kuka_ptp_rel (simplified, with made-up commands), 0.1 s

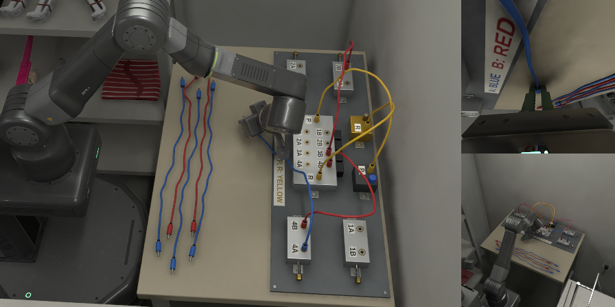R joints -2 53 61 33 90 51, 590 84 816, -36 53 -77, -83 -56 0, 11. Torso joints 329. Base. Camera 584 -811 1948, -3 57 -82, 100 5 0

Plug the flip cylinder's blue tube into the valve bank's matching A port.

GRIP(0.0)
